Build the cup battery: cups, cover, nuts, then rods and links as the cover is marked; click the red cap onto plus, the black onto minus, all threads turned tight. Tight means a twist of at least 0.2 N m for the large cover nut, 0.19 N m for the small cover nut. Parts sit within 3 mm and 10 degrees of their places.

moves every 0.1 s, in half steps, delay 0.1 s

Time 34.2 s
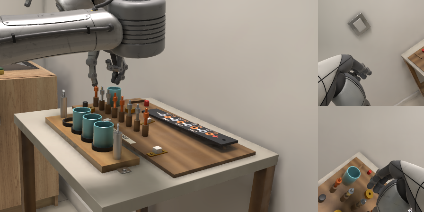C517 R471559507500600498573501568055t513515634i525587636m507587635r489543571e493512413 L413510554500600500419500441104t509510633i525388635m506387635r489387631e314500556

R517510595504494500500
R513516570503494499500
R510520543503496499500
R505514518
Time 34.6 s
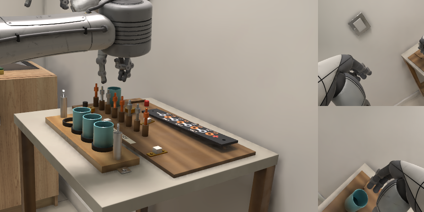C517 R473562523500600499571501571055t513515634i525587636m507587635r489543571e488514423 L413511554500600500419500441104t509510633i525388635m506387635r489387631e314500556

hold
hold
R499498497
hold
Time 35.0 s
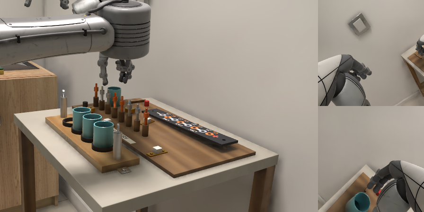C517 R473563523500600500571500571055t513515634i525587636m507587635r489543571e488515424 L413510554500600500419500441104t509510633i525388635m506387635r489387631e314500556

hold
R500510504500498500500
R502522510
R501530507
R502530501502500501500
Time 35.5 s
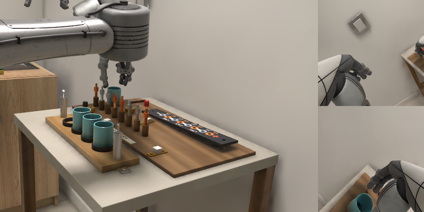C517 R474566525500600499570500571055t513515634i525587636m507587635r489543571e487517425 L413510554500600500419500441104t509510633i525388635m506387635r489387631e314500556

R499530497e502532501
R500526496e501528503
R499516497
R499504497
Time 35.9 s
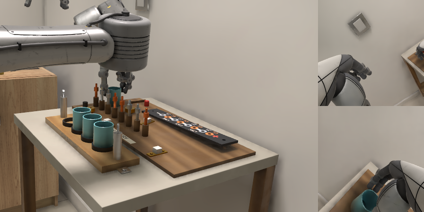C517 R474572525500600500570500571055t513515634i525587636m507587635r489543571e488522425 L413510554500600500419500441104t509510633i525388635m506387635r489387631e314500556

hold
Rt500502500i500498500m500499500
Rt501505500i500495500m500495500
R499498497
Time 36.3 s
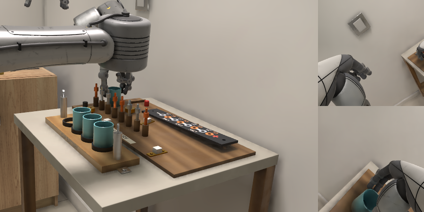C517 R474572525500600500570500572052t513517634i525584636m506585635r489543571e488522425 L413510554500600500419500441104t509510633i525388635m506387635r489387631e314500556

Rt501504500i500495500m500496500
Rt501504500i500494500m500496500
Rt501504500i500494500m500496500
Rt501504500i500494500m500496500
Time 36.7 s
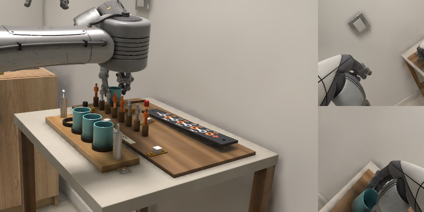C517 R474572525500600500570500572041t514522634i525578636m506579635r489543571e488522425 L413510554500600500419500441104t509510633i525388635m506387635r489387631e314500556

Rt500499500i500499500m500496501
Rm500496501
Rt500504499i500496499m500500499
Rt501512498i500493498m500498498r500501498
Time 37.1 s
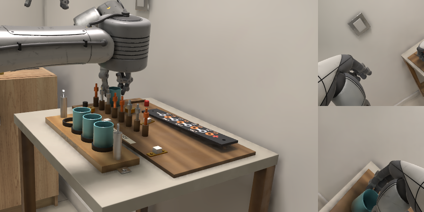C517 R474572525500600500570500572040t514521634i525576636m506577636r489543571e488522425 L413510554500600500419500441104t509510633i525388635m506387635r489387631e314500556

Rt501515497i500492498m500496498r500500497
Rt501514498i499493499r500500497
Rt501513498i499492499r500500497
Rt501513498m500495499r500500497
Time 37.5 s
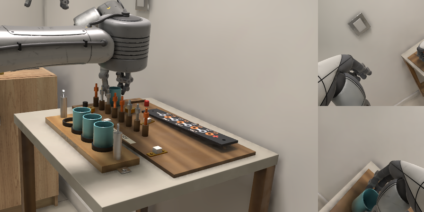C517 R474572525500600500570500572037t514523634i526576636m506577635r489544567e488522425 L413510554500600500419500441104t509510633i525388635m506387635r489387631e314500556

Rt501513498r500500497
Rt501513498i498491498r500501497
Rt501514497r500501497
R499492497t501515497r500501497
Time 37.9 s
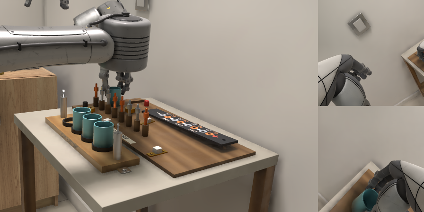C517 R474572525500600500570500572037t514523634i526576636m507576635r489544563e488522425 L413510554500600500419500441104t509510633i525388635m506387635r489387631e314500556

R499480497t501515497
R497448492499504502500t501515497m500494498r500501498
R494420484496506503500t501515497i499490498
R488408465496506503500t501517496r500502499
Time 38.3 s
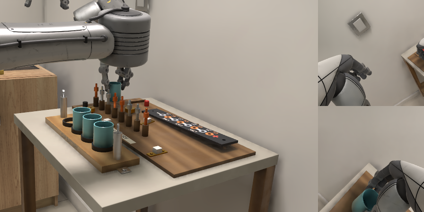C517 R473563524499600499571502570037t514523634i526576636m507576635r489546561e488516424 L413510554500600500419500441104t509510633i525388635m506387635r489387631e314500556

R480416444496506503500t501517496i499489497
R473440418496508505500t501517496m500493498
R466468399496508505500t501517496
R462494391496508505500t501517496e526498446
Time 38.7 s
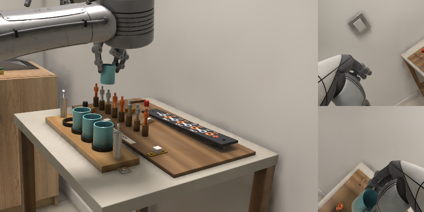C517 R468551509496600497575505566036t514523634i526575635m507576635r489547560e491508416 L413510554500600500419500441104t509510633i525388635m506387635r489387631e314500556

R462514391496508505500t502518496i498490498m500494498e524510450
R461532392495508506500t502518496e524518450
R462540395495508506500t502518496e523524451
R465546399493508505500t502517496
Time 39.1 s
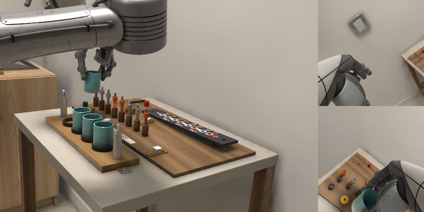C517 R460556488493600496578508562036t514523634i526575636m507576635r489547560e497511405 L413510554500600500419500441104t509510633i525388635m506387635r489387631e314500556

R467548407493508505500t502517496
R472542424496506505500t502517496
R480530446496504503500t502517496
R490518471496502503500t502517496
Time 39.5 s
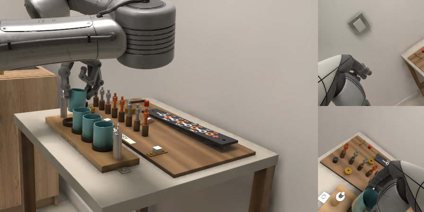C517 R455564473491599494581511558036t514523634i526576636m507576635r489547560e499515398 L413510554500600500419500441104t509510633i525388635m506387635r489387631e314500556

Rt502517496
Rt502517496
R499498497t502517496
Rt502517496
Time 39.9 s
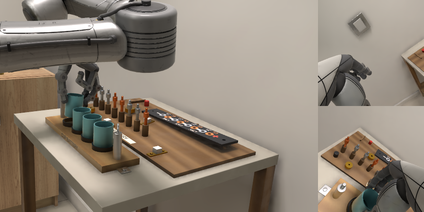C517 R455565472490599493581513558036t514523634i526576636m507576635r489547560e499515398 L413510554500600500419500441104t509510633i525388635m506387635r489387631e314500556

Rt502517496
R497504496502500501500t502517496
R496514494504500500500t502517496
R496520494506500501500t502517496i498489497
R500518496t502517496
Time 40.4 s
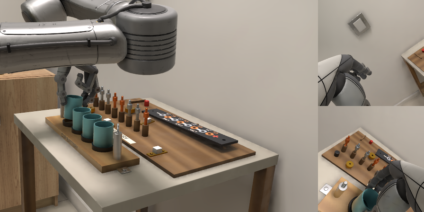C517 R454567471489599495581511558036t514523634i526576636m507576635r489547560e500517397 L413510554500600500419500441104t509510633i525388635m506387635r489387631e314500556

R502512496t502517496
Rt502517496
R500500500t502517496
Rt502517496
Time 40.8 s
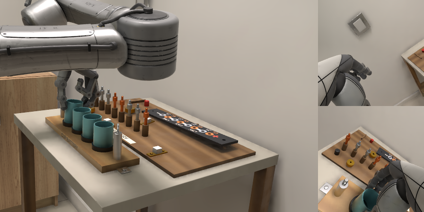C517 R454569471489599496580511558036t514523634i526575635m507576635r489547560e500518396 L413510554500600500419500441104t509510633i525388635m506387635r489387631e314500556

Rt502517496
Rt502517496
Rt502517496
R496500494505502494500t502517496
R489506490512502484500t502517496
R487506489513500482500t501509499i499495499m500497499
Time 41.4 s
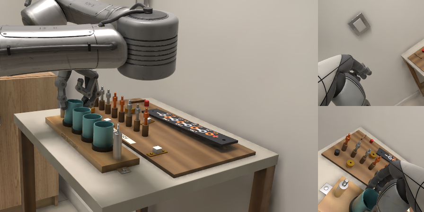C517 R454569471492600498581508558036t514523634i526575635m507576635r489547560e500518398 L413510554500600500419500441104t509510633i525388635m506387635r489387631e314500556

R493502492508498488500t500500501i500499500m500499500
Rt500499500i500501500m500501500
hold
Rt500500499i500501500m500501500
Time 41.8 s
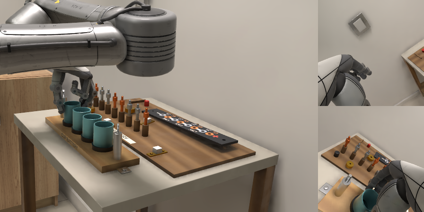C517 R453570470499600503581499559040t514521634i526577636m507577635r489547560e500517398 L413510554500600500419500441104t509510633i525388635m506387635r489387631e314500556

Rt500499500i500501500m500501500
Rt499496500i500505500m500505500
Rt499494500i500509500m500508500r500498505
Rt499496500i500507500m500506500
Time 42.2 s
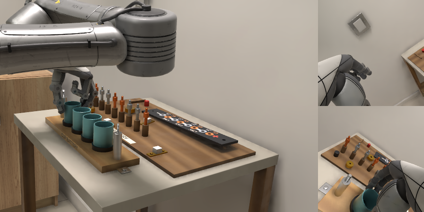C517 R453570470499600503581499559046t513518634i526581636m507581635r489547560e500517398 L413510554500600500419500441104t509510633i525388635m506387635r489387631e314500556

Rr500499506
Rr500499506
hold
Rr500499503
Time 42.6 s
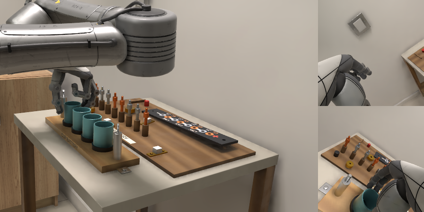C517 R453570470499600503581499559054t513515634i526586636m507585635r489544569e500517398 L413510554500600500419500441104t509510633i525388635m506387635r489387631e314500556

Rr500499502
hold
hold
R499482497
R499466497e497466496
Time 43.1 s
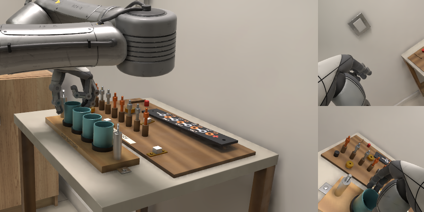C517 R453569470499600503581499559054t513515634i526586636m507585635r489543571e500517398 L413510554500600500419500441104t509510633i525388635m506387635r489387631e314500556

R499460497e493446497
R499466497e494452495
R498478499e496478498
hold
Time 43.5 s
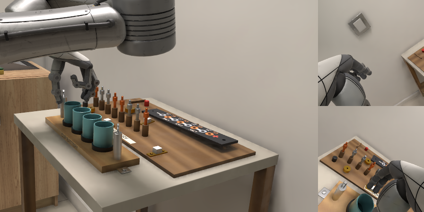C517 R453563471499600503581499559054t513515634i526586636m507585635r489543571e499508398 L413510554500600500419500441104t509510633i525388635m506387635r489387631e314500556

hold
hold
hold
Rt500498501i499504501m500495498
Rt498490501i496513501m499481488
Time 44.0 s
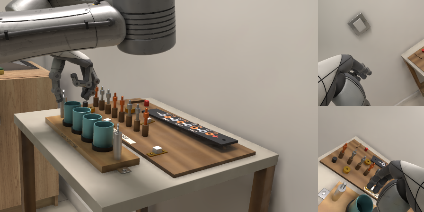C517 R453563471499600503581499559055t513515634i526587636m507584634r489543571e499508398 L413510554500600500419500441104t509510633i525388635m506387635r489387631e314500556

Rt497481500i494520500m499468469
Rt497479499i494520498m500470456
Rt498485498i495512497m501486464
Ri496505498m501495480
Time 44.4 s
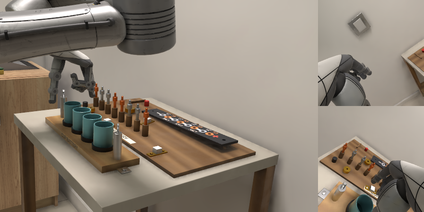C517 R453563471499600503581499559072t509492634i518611635m506548589r489543571e499508398 L413510554500600500419500441104t509510633i525388635m506387635r489387631e314500556

Rm500499492
hold
R504496497t501503501i500499500m500500498
R522490500t501507501i500496501
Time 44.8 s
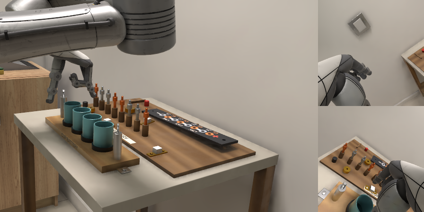C517 R453563471499600503581499559071t509491633i516608636m506547581r489543571e499508397 L413510554500600500419500441104t509510633i525388635m506387635r489387631e314500556

R545484504t501510501i500494500
R573482509t502510500i500494499
R594484512t502509499
R607488514498500499500t502509497i500498498
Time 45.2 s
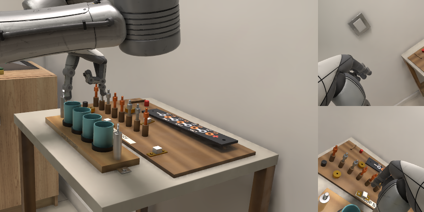C517 R467560473499600502581500559052t511504634i516598636m506547580r489543571e501508388 L413510554500600500419500441104t509510633i525388635m506387635r489387631e314500556

R611492514t502508495i500497498
R613496514t501504497i500493496
R613500514t501502497i500495497
R613504514501502498500t500501499i500498499
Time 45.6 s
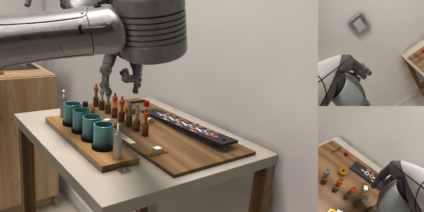C517 R490559477499600501581501559041t513512630i516591632m506547580r489543571e502510379 L413510554500600500419500441104t509510633i525388635m506387635r489387631e314500556

R612508516t500506499i500495501m500500499r500500499
R610514515501500498500t500501500i500499499m501500500r500501500
R608522515t500502500i500498500m501500500r500501500
R599532512501500498500t500506499i500494499m500500498r500500498
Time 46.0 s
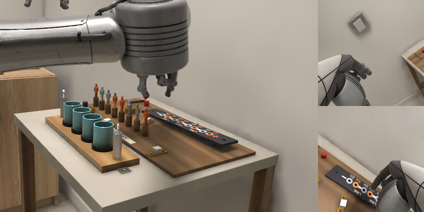C517 R513562480499600500581501559037t513515629i516589632m507547580r489544571e503513378 L413510554500600500419500441104t509510633i525388635m506387635r489387631e314500556

R584542510t501512498i501487499m500500496r500500497
R556546507t500512498i501488499r500500497
R529544505501500498500t500507499i501493499m500500497r500500497
R508528502t499503500m500500497r500500497
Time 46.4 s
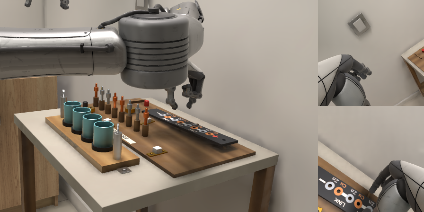C517 R526571482499600500581501559018t515527627i517575631m507547576r489544567e503519379 L413510554500600500419500441104t509510633i525388635m506387635r489387631e314500556

Rt498501500m500500497r500500497
Rt498500500i500501500m500500497r500501497
R499498497t499500499m500500497r500501497
R499500497t499499500i500502500m500500497r500501497
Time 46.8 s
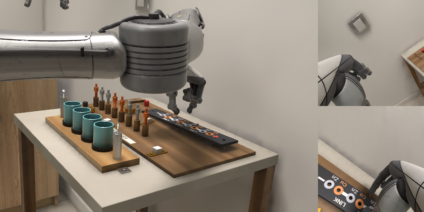C517 R526572482500600500581500559018t515527627i518576631m507547571r489545563e503520379 L413510554500600500419500441104t509510633i525388635m506387635r489387631e314500556

R499510497t498485502i499514499m500500507r500499506
R499522497m500500507r500500507
R499528497i499509499m500500507r500499506
R499526497m499500504r500499504
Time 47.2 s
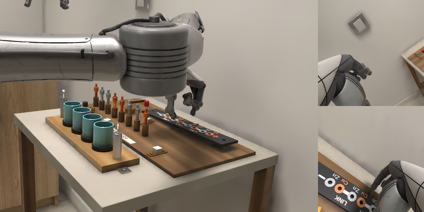C517 R526576482500600500581500558038t513513629i517589630m507547578r489544569e503522379 L413510554500600500419500441104t509510633i525388635m506387635r489387631e314500556

R498524499r500499502
R498522499m500500501
R499514497
R499506497
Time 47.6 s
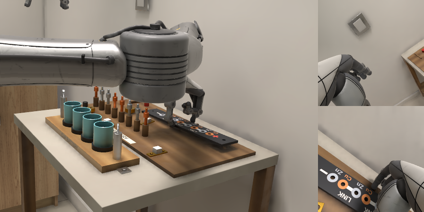C517 R526580482500600500581500559039t513512629i516589630m507547580r489543571e503524379 L413510554500600500419500441104t509510633i525388635m506387635r489387631e314500556

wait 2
Rt500501498i500498498
Rt501504495i500495495
Rt501504495i500495495
Rt501504496i500496496
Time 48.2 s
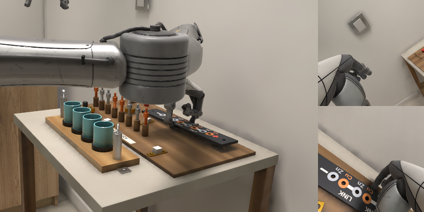C517 R526581482500600500581500558035t514515625i516585626m507547580r489543571e503524379 L413510554500600500419500441104t509510633i525388635m506387635r489387631e314500556

Rt500502500i500499500
Rt500504503i501496501m500500499r500500499
Rt499503503m500500497r500500498
Rt500504500i501495498r500501497
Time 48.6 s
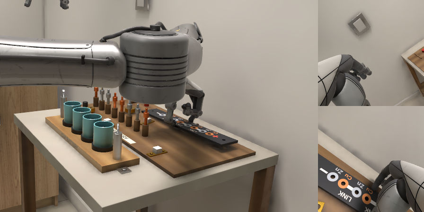C517 R526580482500600500581500559031t514518626i517582625m507547579r489543570e503524379 L413510554500600500419500441104t509510633i525388635m506387635r489387631e314500556

Rt500504499i500496498m500500498
Rt500504499i500496498
Rt500504499m500500499
Rt500504499
Rt500505498i500495499
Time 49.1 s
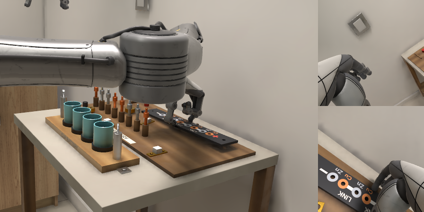C517 R526580482500600500581500559030t514518624i517581624m507547576r489544568e503524379 L413510554500600500419500441104t509510633i525388635m506387635r489387631e314500556

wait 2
R499498497
R499496497
R499488497t500506499i501493498m500500499r500500499
R499478497t500507499i501492498
R499464497t500508498m500500499r500500499
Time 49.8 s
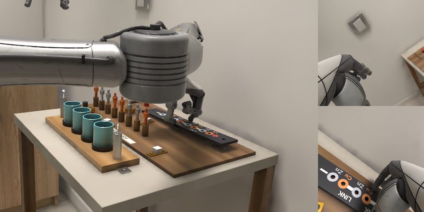C517 R526579482500600500581500558030t514518624i516581624m507547576r489544567e503523379 L413510554500600500419500441104t509510633i525388635m506387635r489387631e314500556

R499450497t500509498i501491497m500500499r500500499
R498430499t500510498i502490497m500500498r500500499
R499416497t500511498i502489497r500500498
R499420497t500512498i502488497
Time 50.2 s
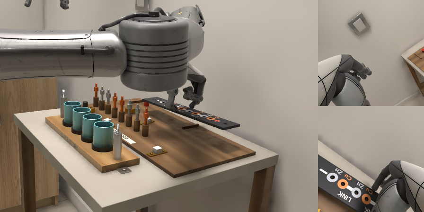C517 R526566482500600500581500559030t514518624i517581624m507547574r489544566e503517379 L413510554500600500419500441104t509510633i525388635m506387635r489387631e314500556

R499434497t500512497i501488496m500500499
R498462499498500499500t500513497i501487496
R499486497t500514497i502486496m500500499r500501499
Rt500515497i502485495m500501499
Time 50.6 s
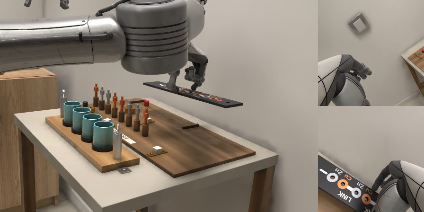C517 R526558482500600500581500558030t514518624i517581624m507547573r489545565e502512380 L413510554500600500419500441104t509510633i525388635m506387635r489387631e314500556

Rt500516497i502484495m500501499r500501499
R497496496503504499500t500517496m500500499r500500499
R481490489503528499500t500518496i503483494m500500499
R465486481502554501500t500519496i503482494m500500498r500500499
